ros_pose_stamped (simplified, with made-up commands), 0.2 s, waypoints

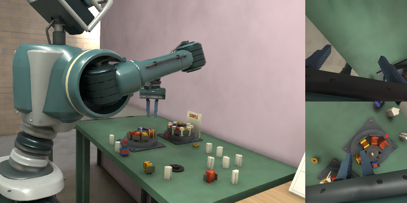R 443 12 973, -1 -3 -100, -72 70 -1, 20. L 417 370 951, 0 -1 -100, 56 -83 1, 110. Base. Camera -286 -784 1206, 67 73 -16, 74 -67 5
right_pose: {position: {x: 0.4433, y: 0.0116, z: 0.9732}, orientation: {x: 0.388, y: -0.922, z: 0.011, w: 0.012}}
right_gripper: {position: 0.0201}
left_pose: {position: {x: 0.4169, y: 0.3696, z: 0.9512}, orientation: {x: 0.957, y: 0.290, z: 0.000, w: 0.003}}
left_gripper: {position: 0.1100}
base: {forward: 0.0000, left: 0.0000, turn_left: 0.000}

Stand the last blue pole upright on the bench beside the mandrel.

right_pose: {position: {x: 0.3860, y: 0.0068, z: 0.9747}, orientation: {x: 0.643, y: -0.762, z: 0.056, w: 0.059}}
right_gripper: {position: 0.0340}
left_pose: {position: {x: 0.4170, y: 0.3695, z: 0.9512}, orientation: {x: 0.957, y: 0.290, z: 0.000, w: 0.003}}
base: {forward: -0.0002, left: -0.0002, turn_left: 0.000}
